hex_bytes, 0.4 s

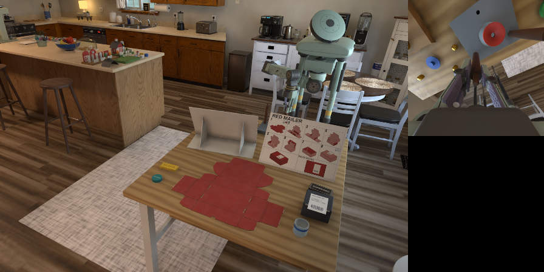R 594 759 1811, 0 100 0, -55 0 84, 20. Base. Camera 927, 1 48 88, 100 -2 0

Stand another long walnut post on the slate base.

7F47FE86C800800800E69800800800
